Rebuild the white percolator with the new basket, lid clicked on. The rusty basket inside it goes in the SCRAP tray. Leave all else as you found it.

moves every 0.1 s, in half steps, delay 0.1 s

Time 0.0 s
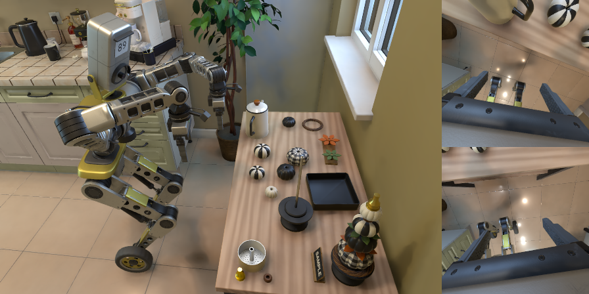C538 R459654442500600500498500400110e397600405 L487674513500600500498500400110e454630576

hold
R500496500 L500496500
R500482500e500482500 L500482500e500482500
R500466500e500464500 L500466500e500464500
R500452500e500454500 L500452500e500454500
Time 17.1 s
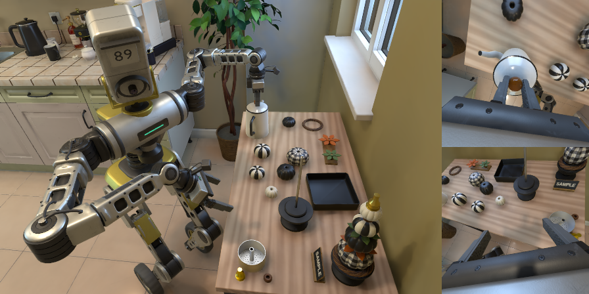C538 R490668401568570523532500405110e400626339 L529668534500600500499500400026e464623566

hold
L501498497 B499500501
R500500500500498500500 B499500503
R502500504 L503498496500502500500 B500500505
R503500505 L502498495 B501500507
R504500505500498500500 L505498491501502502500 B500500510
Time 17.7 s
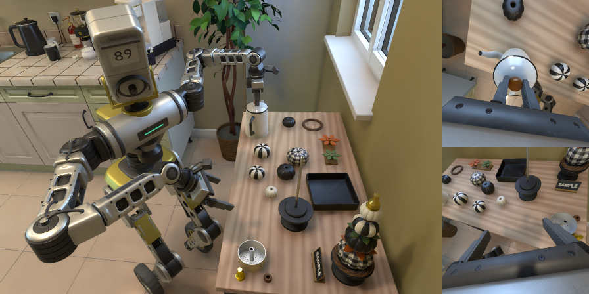C538 R491668402567570524534500406110e401626339 L528668535500600499499499400026e464623566

R504500505 L507498490501504502500 B500500512
R503500505500498500500 L507498488 B500500513
R502500504 L512498483502504499500 B500500515
R502500504500498500500 L513498481502506499500 B500500517
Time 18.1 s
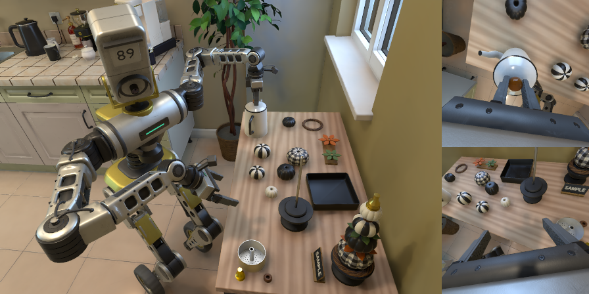C538 R494669407566570528539500408110e408626339 L527668536500600500501500400026e463622568

R503500505 L514498478500506500500 B500500518
R504500505500498500500 L517498474500506500500 B500500519
R502500504 L518498472500508500500 B500500521
R502500504 L520498471500508500500 B500500522
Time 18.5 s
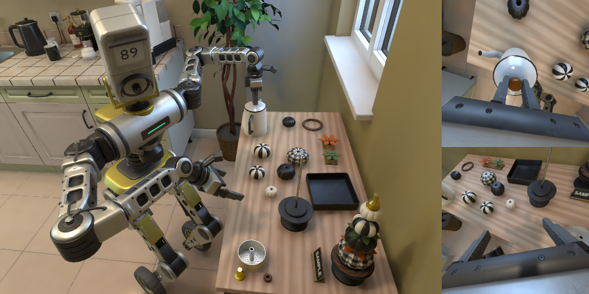C538 R498669412564570533546500411110e417626339 L526668538500600499501499400026e463622571

R502500504 L521498470502508499500 B500500523
R501500502500498500500 L522498467502508499500 B500500523
L521498466500508500500 B500500524
R500500500 L523498465500510500500 B500500524
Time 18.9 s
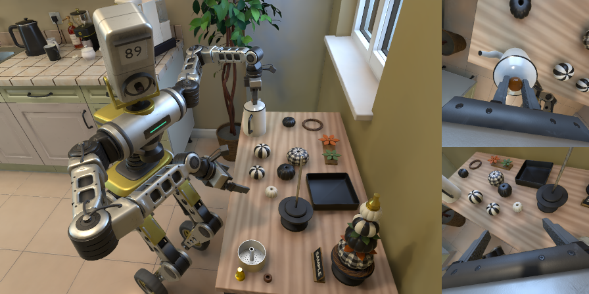C538 R502669419561570538553500415110e426626340 L526668538500600499503499400026e463622573

L523498465501510502500 B500500524
L525498464501510502500e550508494 B500500523
L525498464500510500500e546510494 B500500523
L525498464502510499500e544508495 B500500523
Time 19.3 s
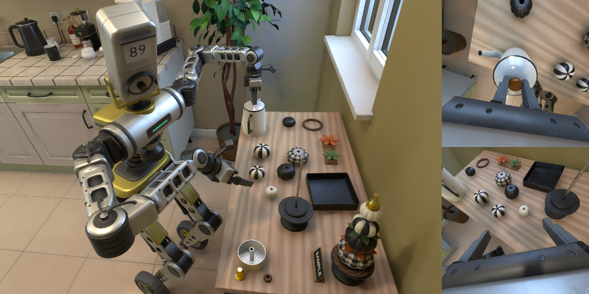C538 R504669424558570541558500419110e432626341 L526668539499600500502500400026e465622575

L525498464500508500500 B500500522
L523498465500508500500 B500500521
R499500498 L523498465499508498500 B500500520
R498498496 L522498467499510498500 B500500519
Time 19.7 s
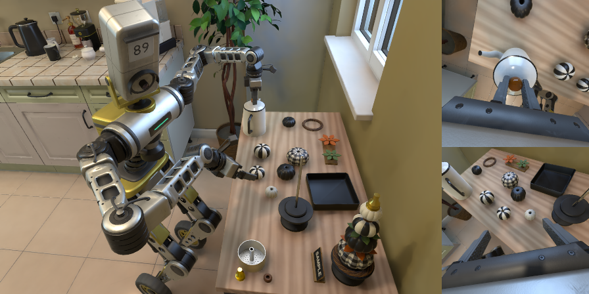C538 R506669430556570545563500423110e440626342 L526668538499600500502500400026e467624577

R498498496502502499500 L521498470500508500500 B500500518
R498500496 L520498471500508500500 B500500516
R497500495500502500500 L520498471499506498500 B500500514
R497500495 L518498472499506498500 B500500512
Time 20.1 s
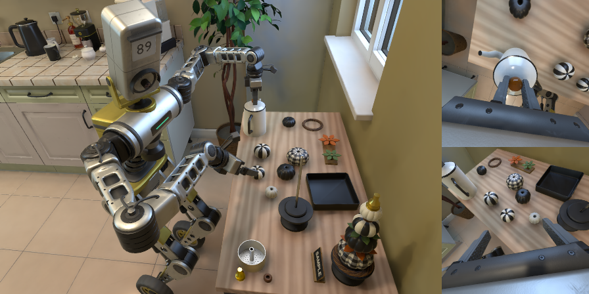C538 R507668434554569548567500425110e447626343 L527668537500600500501500400026e469625578

R499500494500502500500 L516498477500506500500 B500500510
R499500494 L513498481500506500500 B500500508
R499500494500502500500 L511498481 B500500506
R497500495 L508498485499502498500 B500500504
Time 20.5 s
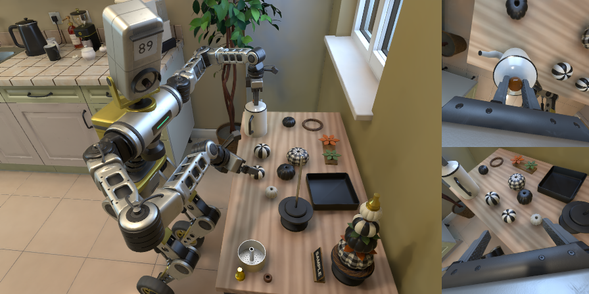C538 R508668436553570549568500426110e449626343 L528668536499600500500500400026e471626578

R497500495500502500500 L507498490500502500500
R499500494 L505498491500502500500
R499500494500502500500 L506498493
L503498496500502500500
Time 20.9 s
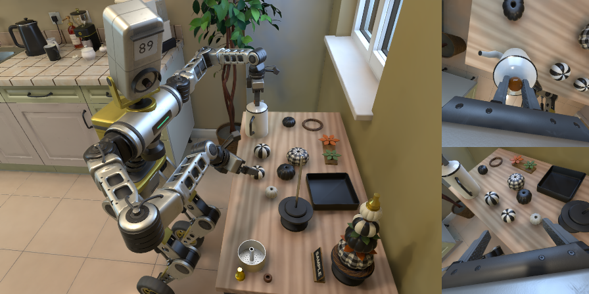C538 R508668435553570548567500426110e448626343 L529668534500600500499500400026e473627578

R499500498
hold
L499498498
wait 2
R502500514502498499496 L500496500
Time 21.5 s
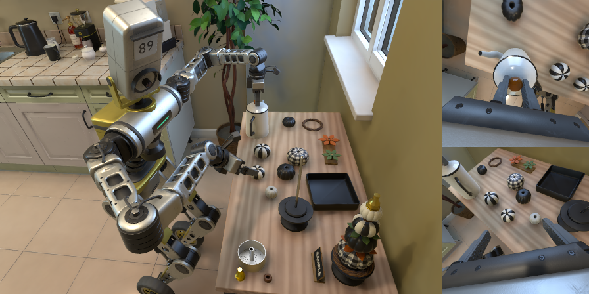C538 R508668434554570548567500425110e448626342 L529667534500600500498500400026e473627578

R502502532502494499483
R505504562503488496500
R507504585506484495485
R508504602508480494500
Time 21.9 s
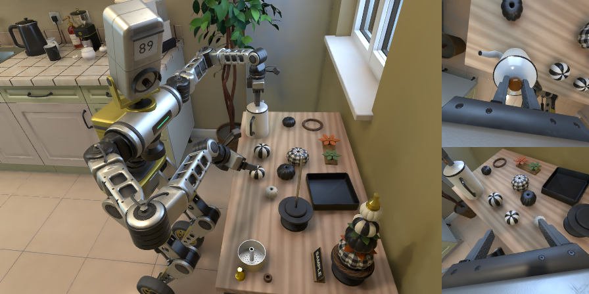C538 R509669444552568553571500430080e457628349 L529667534499600500498500400026e473627578

R510504610508480494485
R509504613508480494500
R509504613508478494485
R509504613510478493500
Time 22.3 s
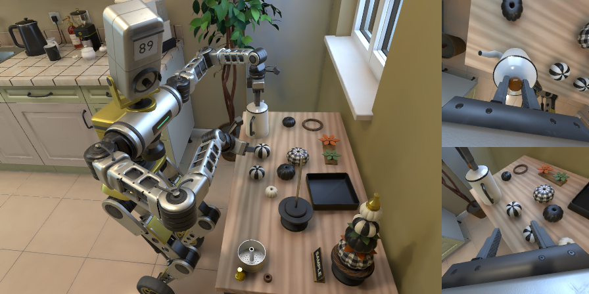C538 R511670468545562564581501441050e470633365 L529667534499600500498500400026e473627578

R508506611510478493485
R510510610508478494500
R512516607508480494500
R519530597506488495500
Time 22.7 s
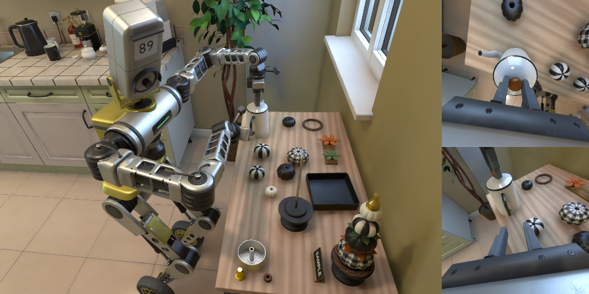C538 R513672489538557573589501454033e476636379 L529667534499600500498500400026e473627578

R525544586
R523544564500498500500
R519536546
R518528534
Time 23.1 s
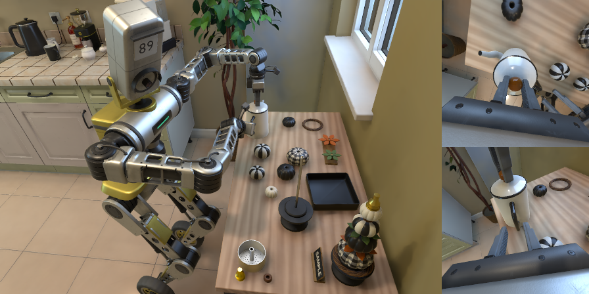C538 R518680509534554577592500460033e480641399 L529667534499600500498500400026e473627578

R514524529
R512520525
R509514520
R507506510
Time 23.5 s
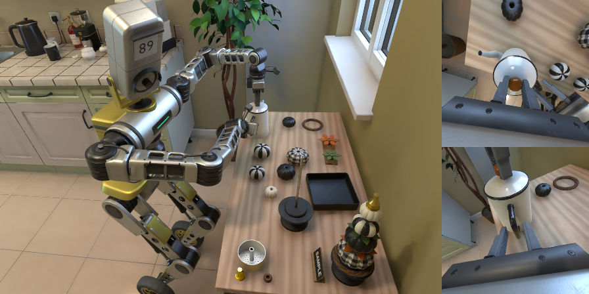C538 R520685515534554577592500460033e480643405 L529667534499600500498500400026e473627578

hold
R500500500
R498500501500500500467
hold
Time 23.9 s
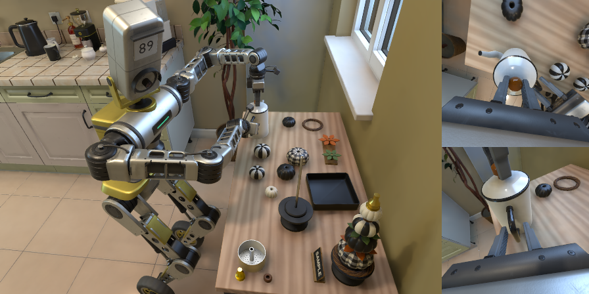C538 R521686516534554577591500460033e480643407 L529667534499600500498500400026e473627578

hold
hold
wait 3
L500492500
L500486500
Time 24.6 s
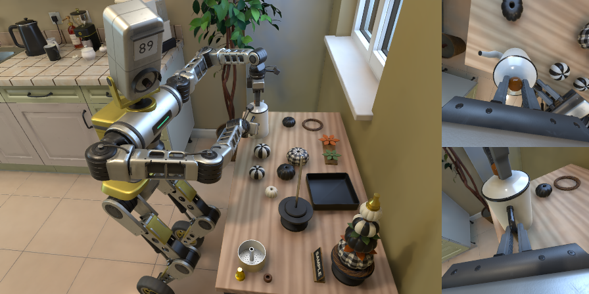C538 R521686517534554577591500460012e480643407 L529667534499600500498500400026e473627578

L499484498
L499486498
L500490500
L500492500
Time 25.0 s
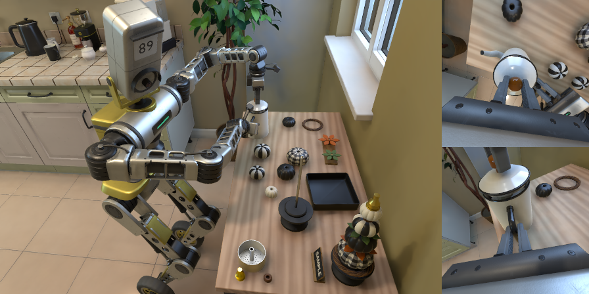C538 R521686516534554577591500460012e480643407 L529665534500600500498500400026e474627577

hold
hold
hold
R500500500502500499519
hold
